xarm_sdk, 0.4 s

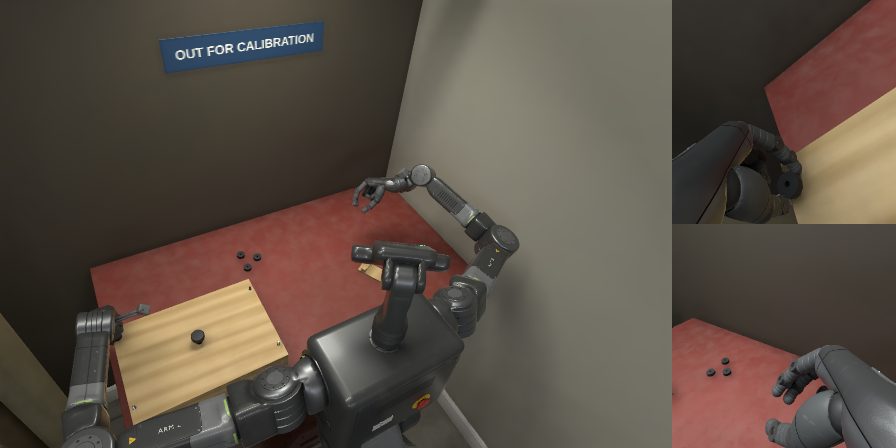R 522 -293 1092, -10 64 -76, 96 25 9, 22, tips 15 28 125, 24 66 125, 6 66 126, -10 41 66, -21 39 60. L 467 497 965, 0 0 -100, -100 -4 0, 4, tips 0 -33 125, 30 -60 126, 7 -45 69, -10 -42 61, -21 -40 55. Base. Camera -318 369 2026, 59 -41 -69, -49 -87 9
right.set_servo_cartesian([521.9, -293.4, 1092.1, 173.5, -40.0, 108.9])
right.set_gripper_position(197)
right.move_thumb(15.0, 28.5, 124.8)
right.move_index(24.1, 65.6, 125.5)
right.move_middle(6.4, 65.9, 125.6)
right.move_ring(-9.9, 40.6, 66.0)
right.move_little(-21.4, 39.2, 59.8)
left.set_servo_cartesian([466.7, 496.7, 964.6, -179.8, 0.3, -87.9])
left.set_gripper_position(37)
left.move_thumb(0.5, -33.4, 124.5)
left.move_index(30.0, -60.3, 125.5)
left.move_middle(6.8, -44.8, 69.2)
left.move_ring(-10.1, -42.2, 61.5)
left.move_little(-21.4, -40.2, 55.2)
base.move(0.0, 0.0, 0.0)

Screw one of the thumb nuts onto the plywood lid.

right.set_servo_cartesian([522.0, -293.3, 1092.1, 173.5, -40.1, 108.9])
right.set_gripper_position(196)
right.move_thumb(14.9, 28.1, 123.9)
right.move_index(24.1, 65.5, 125.5)
right.move_middle(6.5, 66.0, 125.0)
right.move_ring(-9.9, 40.4, 65.4)
right.move_little(-20.8, 39.4, 59.0)
left.set_servo_cartesian([467.1, 497.0, 963.8, -179.8, 0.2, -88.0])
left.set_gripper_position(146)
left.move_thumb(11.2, -24.9, 124.3)
left.move_index(18.8, -69.8, 125.2)
left.move_middle(6.7, -44.9, 68.6)
left.move_ring(-10.1, -42.2, 61.7)
left.move_little(-21.0, -40.2, 55.1)
base.move(0.1, -0.1, 0.0)
